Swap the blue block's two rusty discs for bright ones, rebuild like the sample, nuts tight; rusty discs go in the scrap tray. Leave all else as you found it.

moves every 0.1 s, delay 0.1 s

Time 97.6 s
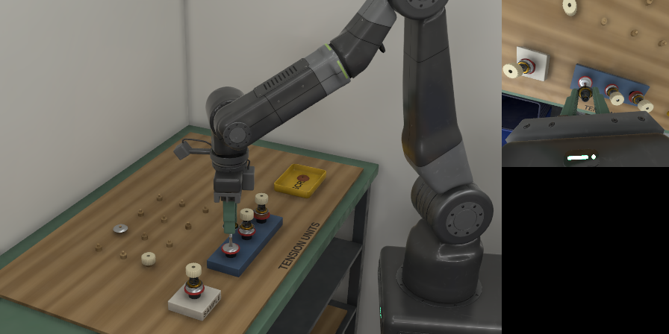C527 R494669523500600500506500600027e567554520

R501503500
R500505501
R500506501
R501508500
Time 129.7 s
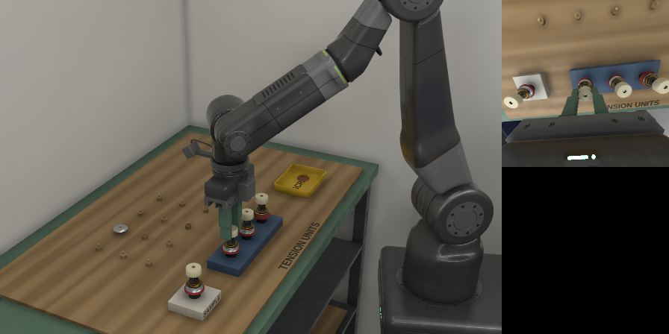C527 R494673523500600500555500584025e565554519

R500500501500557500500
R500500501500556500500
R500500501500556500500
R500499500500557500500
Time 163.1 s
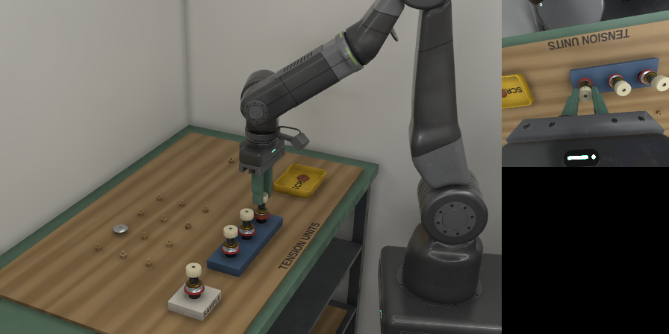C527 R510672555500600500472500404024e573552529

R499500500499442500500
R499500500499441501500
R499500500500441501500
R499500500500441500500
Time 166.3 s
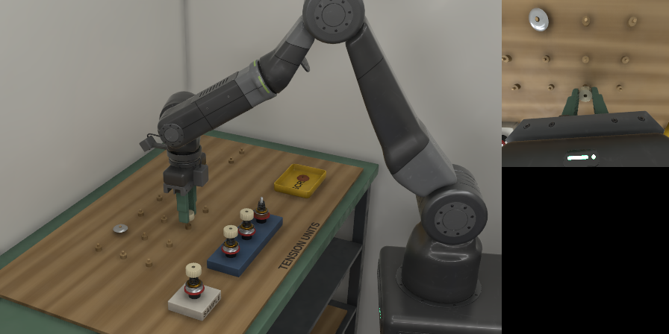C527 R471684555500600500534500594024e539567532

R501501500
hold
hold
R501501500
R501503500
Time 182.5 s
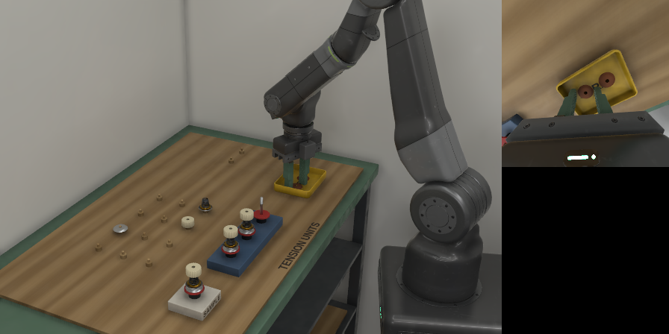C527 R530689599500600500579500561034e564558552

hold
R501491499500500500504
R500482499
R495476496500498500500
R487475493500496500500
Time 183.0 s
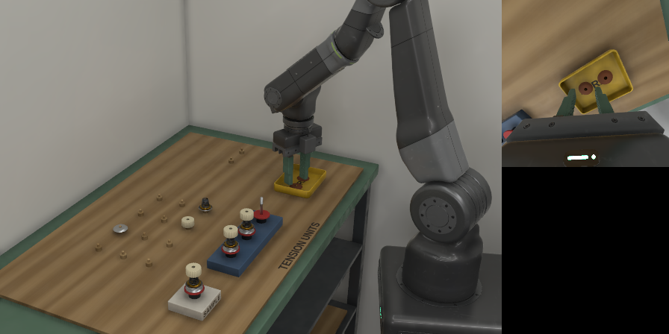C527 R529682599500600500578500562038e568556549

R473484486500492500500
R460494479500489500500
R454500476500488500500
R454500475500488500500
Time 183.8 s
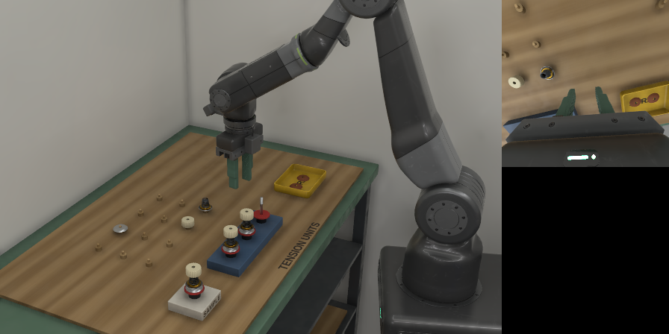C527 R496678582500600501557499582038e555559542

R454500476499491500500
R454500476500492500500
R454499476500492501500
R454499476500493501500
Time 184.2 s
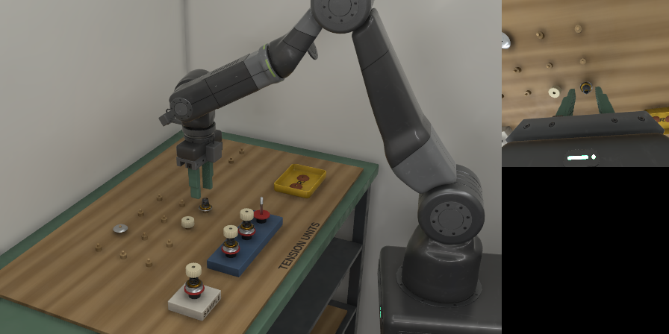C527 R472678570500600500544500590038e541566538

R454499476500493501500
R454500476500494501500
R455500476499494500500
R455500476499494500500
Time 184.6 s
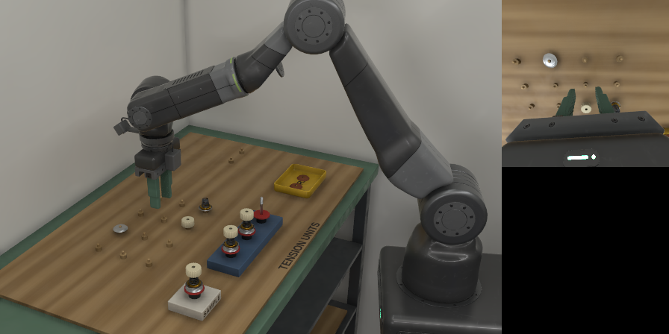C527 R454678561500600500537500593038e532572535

R458505478500495501500
R464511481500496501500
R478515489
R492514496
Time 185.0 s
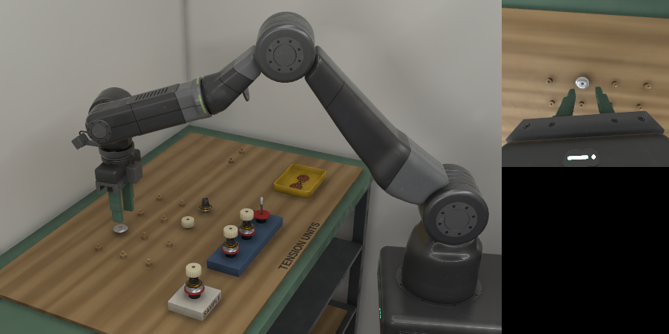C527 R436682552500600500530500595038e519583530

R500508500
hold
hold
hold
hold
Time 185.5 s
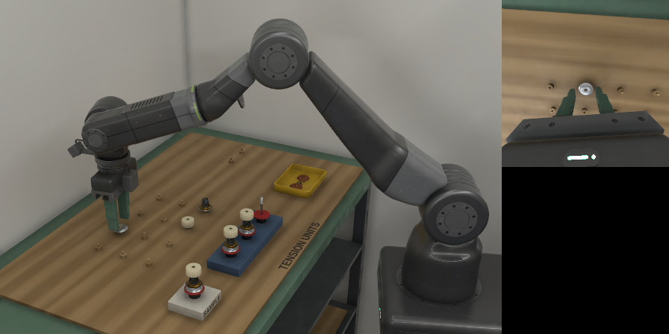C527 R436685551500600500530500595038e517586530

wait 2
R502498500
hold
R501499500
hold
R501500500
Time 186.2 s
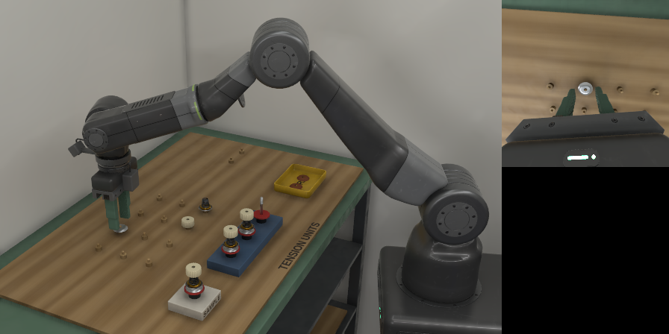C527 R436685551500600500530500595038e517586530

R501502500
R501505500
R501506500
R501505500
R501503500
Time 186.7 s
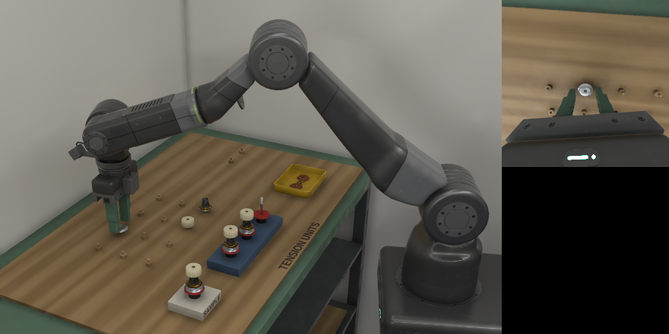C527 R436687551500600500530500595038e516587530

R500501500
R500500500
hold
R501499500500500500483
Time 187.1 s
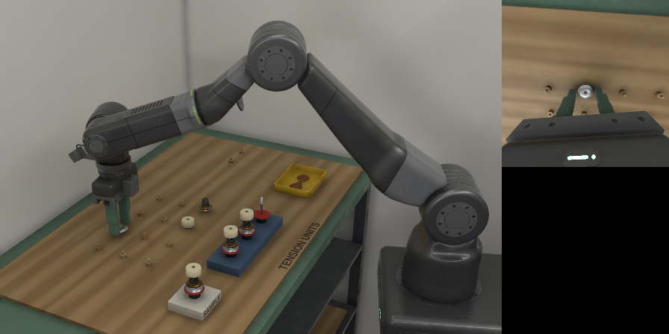C527 R436688551500600500530500595038e516587530

hold
hold
hold
hold
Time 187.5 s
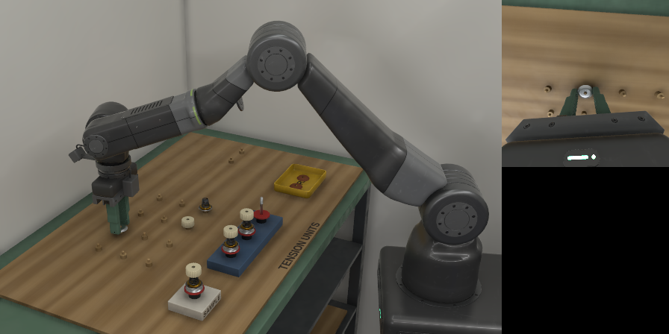C527 R436688551500600500530500595028e516587530

hold
hold
R501500500500500500490
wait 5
R501493500
R502484500
R508471500
R516462501
R529461502
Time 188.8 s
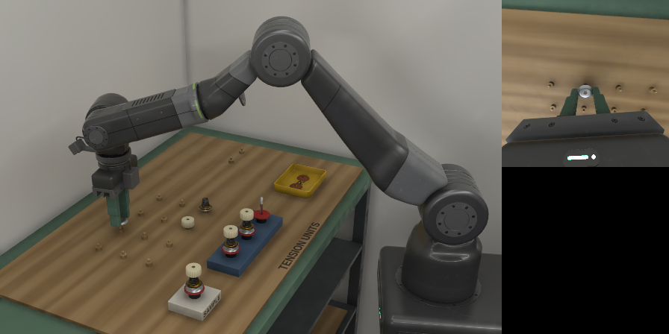C527 R437681551500600500530500595028e519584530

R541468502500501500500
R547481502
R549493502500501499500
R548498502500501499500
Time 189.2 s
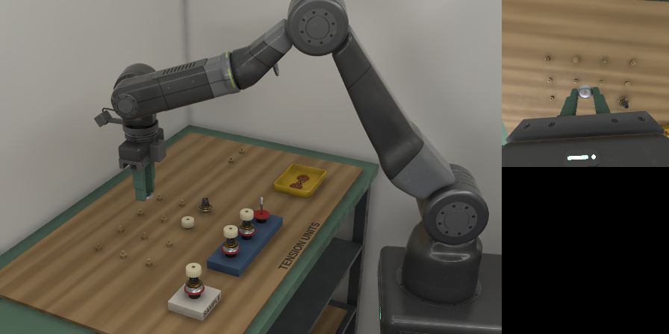C527 R453668552499600500531500595028e534570530

R548499502500502500500
R548499502
R548499502500501500500
R548499502500502499500
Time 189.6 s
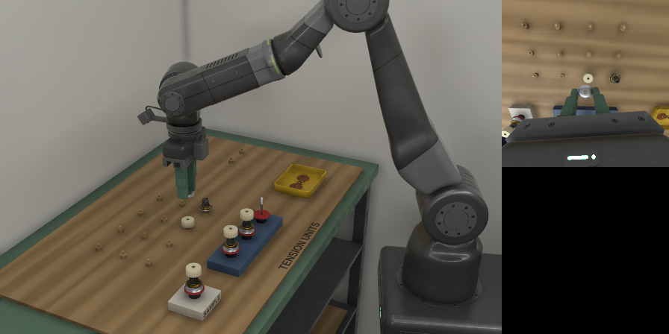C527 R474668553499600500533500594028e549560530

R548500502500502499500
R548500502500502500500
R547499502500502500500
R542499501500502500500
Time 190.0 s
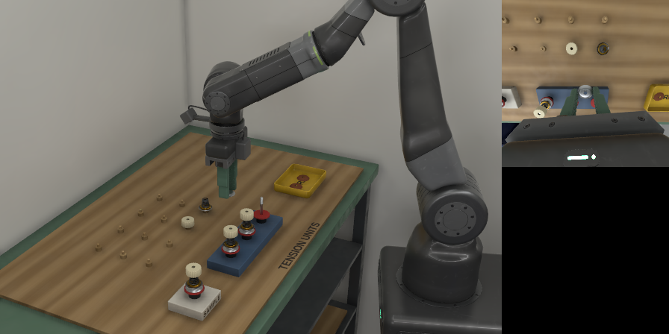C527 R495668554499600500536501593028e565554529

R534500501500502499500
R520502501
R507504500
R502504500
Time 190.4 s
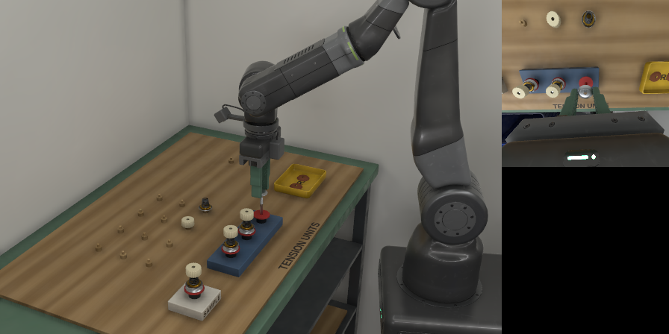C527 R509668555500600500538500593028e576551528

hold
R500499500
hold
hold
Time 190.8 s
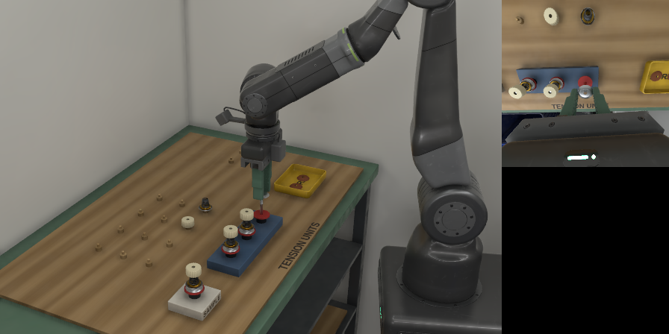C527 R510669555500600500538500593028e575551529

hold
hold
R500500499
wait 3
R501501500
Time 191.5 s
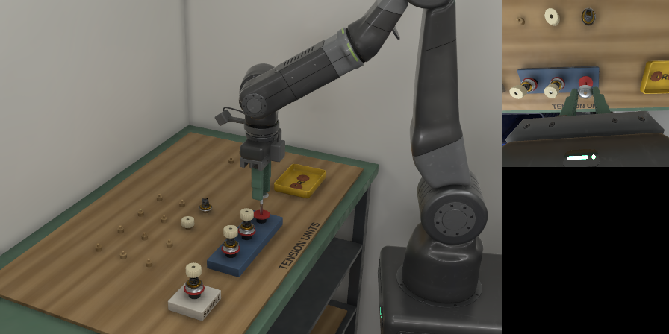C527 R509669555500600500538500593028e575551528

R501503500
R501504500
R500505500
R500506500
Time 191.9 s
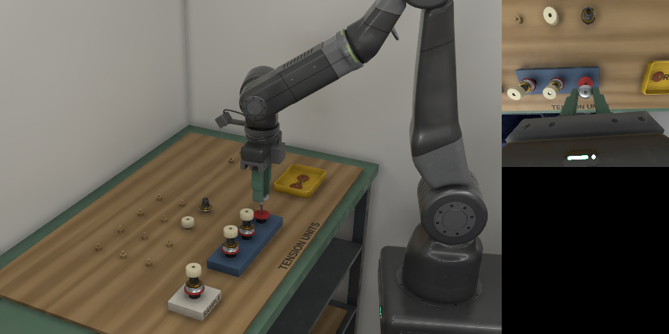C527 R509671555500600500538500593028e574552529

R501508500
R501513500
R501517500
R500516500
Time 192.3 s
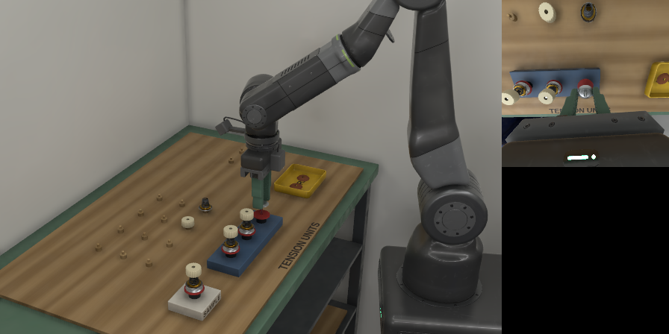C527 R509677555501600500538500593028e570553529

R500513500
R501508500
R501503500
hold
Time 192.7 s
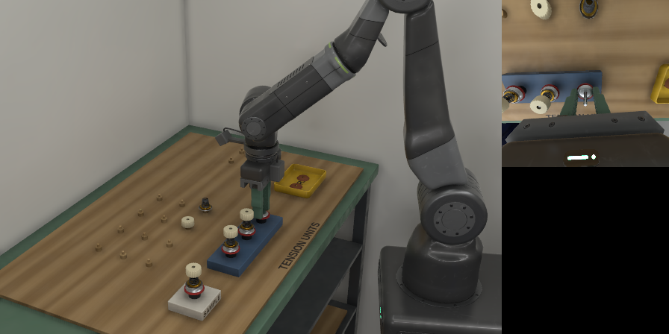C527 R509681555500600500538500593028e566554530

hold
R500500500501500500510
R500500500501500500509
hold
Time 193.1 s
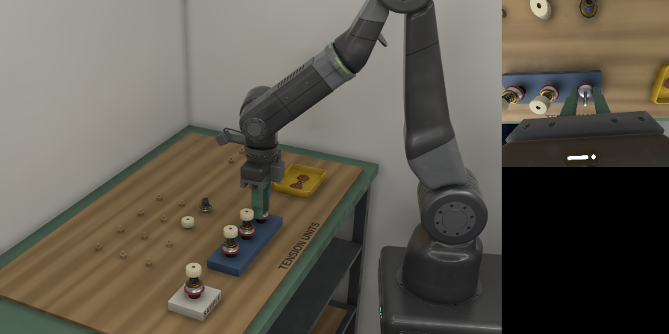C527 R509681555500600500538500593028e566554530

hold
hold
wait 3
R501492499
R501483499
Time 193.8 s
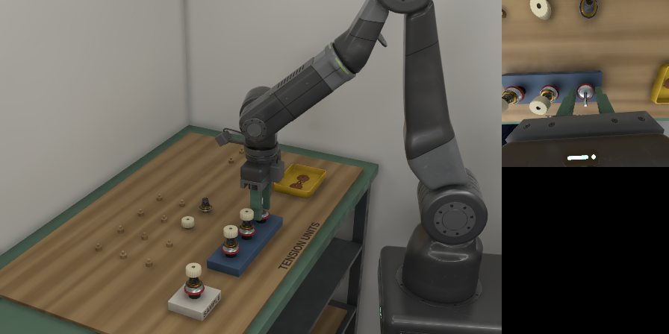C527 R509681555500600500538499593037e566554530

R501472500
R500467501
R493476504499501500500
R484490509499502500500
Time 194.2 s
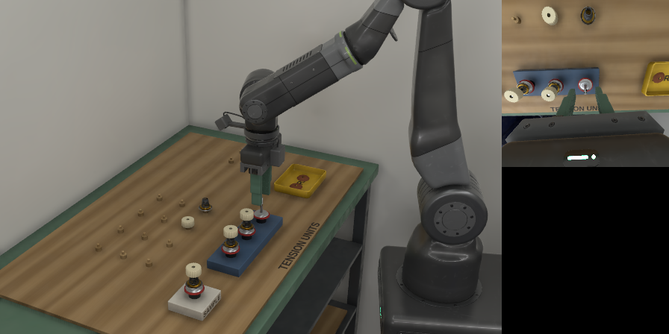C527 R509670555500600500538499593037e575551528

R471498517500503500500
R462500522500504500500
R458504524500504500500
R458509524501504500500
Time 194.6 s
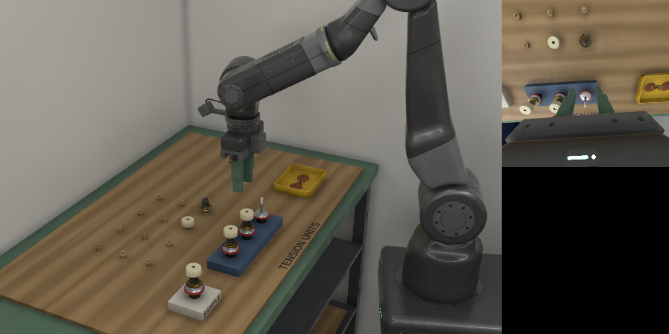C527 R497667561500600500542500591037e566554532

R462521522501504501500
R469530518500503501500
R482526510
R494516504
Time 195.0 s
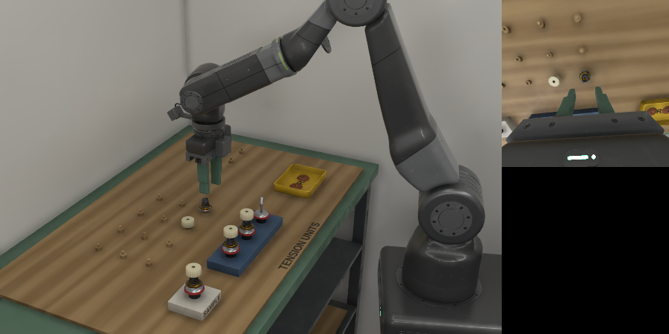C527 R481676571500600500547500588037e547562538

R500506500
hold
hold
hold
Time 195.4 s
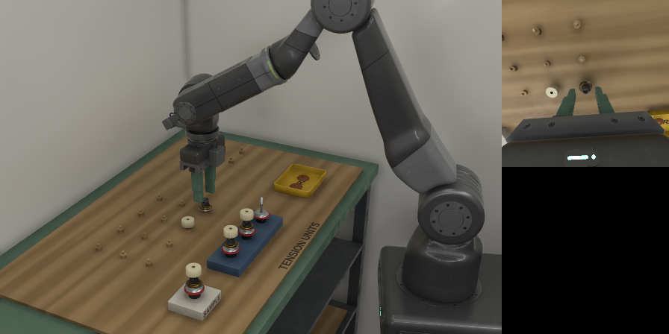C527 R479680572500600500547500588037e544564539

R502506500
R502513500
R501517500
R501515500
R501509499
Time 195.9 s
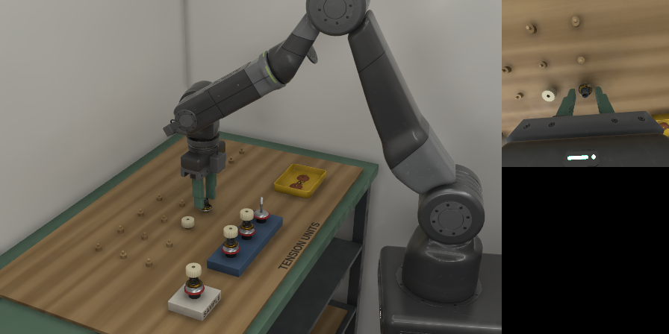C527 R479685572500600500547500588037e541566540

hold
R501500500
R501500500500500500483
hold
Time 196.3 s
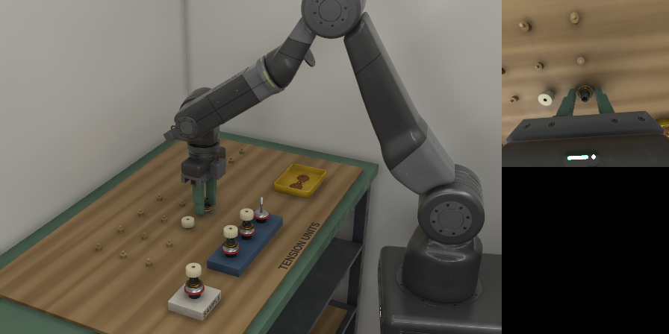C527 R479688572500600500547500588037e540567540

hold
hold
hold
hold
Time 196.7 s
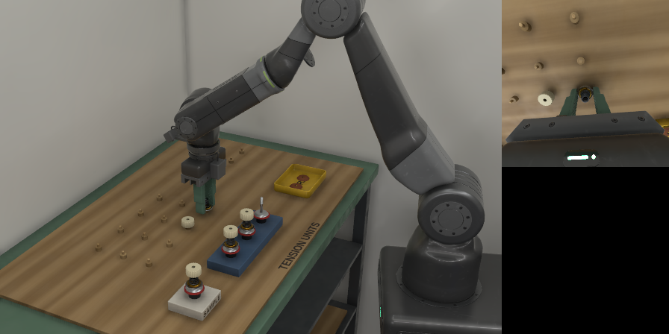C527 R479688572500600500547500588029e540567540

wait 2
R501495500
R501488500
R502476499
R506466496
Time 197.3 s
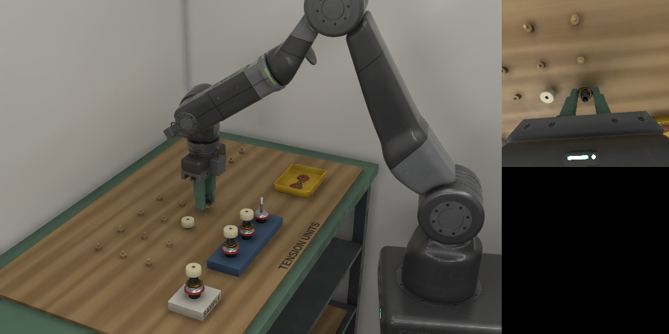C527 R479685572500600500547500588029e541566540

R516462490500499500500
R527465485500498500500
R536477480500497500500
R540489477500496499500
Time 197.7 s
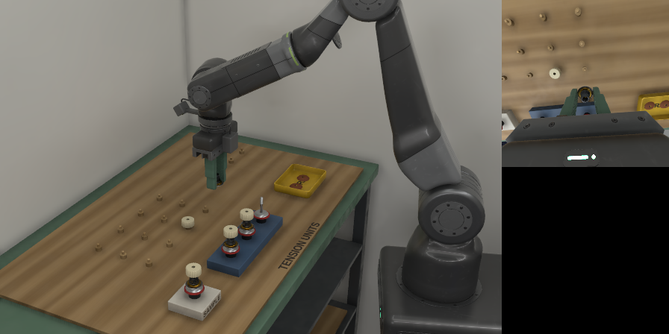C527 R488670567499600500545500589029e554559536

R541496476500496499500
R540499477500496500500
R533500481500497500500
R524500487499498499500
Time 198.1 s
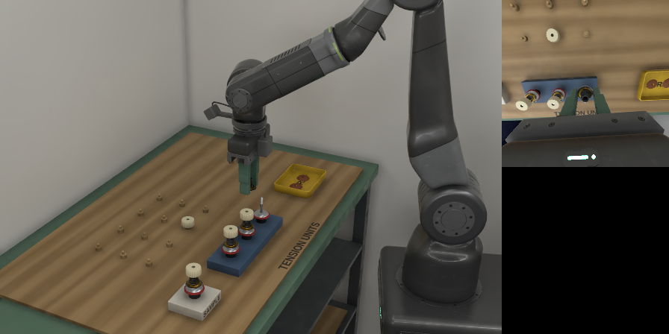C527 R505668557499600501540500592029e571553530

R513502493499498499500
R504504498500499500500
R500504500
hold
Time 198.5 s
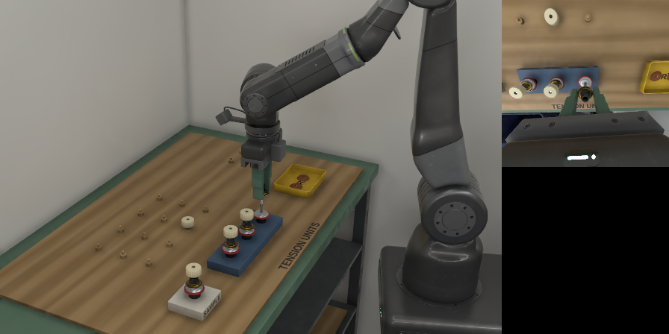C527 R509670555500600500538500593029e575551528

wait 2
R501500500
R501502499
R500504499
R500505500
